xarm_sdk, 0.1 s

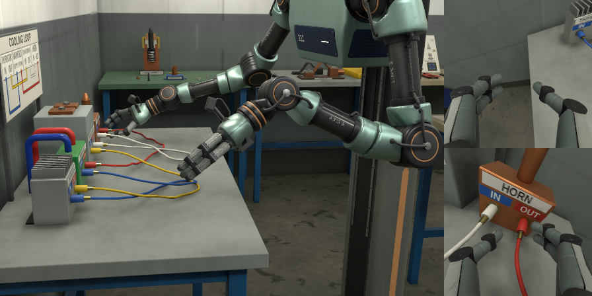R 602 -583 57, 88 -10 -46, 10 -91 40, 48, tips 0 -34 145, 12 29 147, -12 33 148. L 522 296 179, 81 10 -57, -15 -92 -37, 49, tips 0 34 145, 12 -33 146, -12 -32 146. Base. Camera 723 1204 487, -27 -92 -27, -96 28 1
right.set_servo_cartesian([601.9, -582.6, 57.5, 138.7, -52.5, 41.2])
right.set_gripper_position(325)
right.move_thumb(0.0, -33.9, 145.0)
right.move_index(11.5, 29.2, 147.0)
right.move_middle(-11.5, 33.5, 147.7)
left.set_servo_cartesian([522.3, 296.4, 179.1, -146.8, -46.9, -34.6])
left.set_gripper_position(332)
left.move_thumb(0.0, 33.8, 145.0)
left.move_index(11.5, -32.6, 146.5)
left.move_middle(-11.5, -32.4, 146.4)
base.move(0.0, 0.0, 0.0)

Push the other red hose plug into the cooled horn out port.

right.set_servo_cartesian([592.0, -581.3, 67.8, 138.8, -52.5, 41.1])
right.set_gripper_position(344)
right.move_thumb(0.0, -34.0, 146.1)
right.move_index(11.5, 32.7, 146.9)
right.move_middle(-11.5, 33.4, 146.7)
left.set_servo_cartesian([523.4, 296.2, 178.7, -146.8, -46.9, -34.6])
left.set_gripper_position(331)
left.move_thumb(0.0, 34.0, 144.9)
left.move_index(11.5, -32.7, 146.4)
left.move_middle(-11.5, -32.2, 146.4)
